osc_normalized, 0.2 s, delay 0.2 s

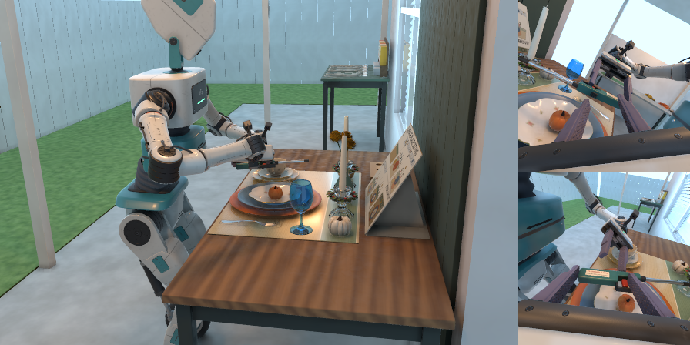R 332 -66 163, -19 87 -46, 98 22 2, 105. L 340 0 153, 9 -99 -4, -79 -10 61, 60. Base. Camera 611 -1765 679, -14 94 -31, 99 14 -3

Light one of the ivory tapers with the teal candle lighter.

[0.000, 0.000, 0.000, 0.000, 0.000, 0.000, -0.49, 0.048, 0.026, 0.009, 0.080, -0.219, -0.014, 0.06, 0.000, 0.000, 0.000]
